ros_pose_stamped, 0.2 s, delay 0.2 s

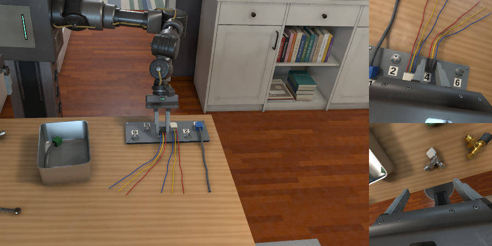R 455 39 182, 0 0 -100, 0 -100 0, 110. L 466 598 49, 50 4 -87, 8 -100 0, 25. Camera 1601 541 913, -80 9 -59, 6 100 8
right_pose: {position: {x: 0.4555, y: 0.0388, z: 0.1818}, orientation: {x: 1.000, y: 0.000, z: 0.000, w: 0.001}}
right_gripper: {position: 0.1100}
left_pose: {position: {x: 0.4661, y: 0.5985, z: 0.0493}, orientation: {x: -0.965, y: -0.040, z: -0.258, w: 0.012}}
left_gripper: {position: 0.0246}

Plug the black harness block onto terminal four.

right_pose: {position: {x: 0.4553, y: 0.0386, z: 0.1820}, orientation: {x: 1.000, y: 0.000, z: 0.000, w: 0.000}}
left_pose: {position: {x: 0.4652, y: 0.5981, z: 0.0460}, orientation: {x: -0.965, y: -0.040, z: -0.259, w: 0.012}}
left_gripper: {position: 0.0000}
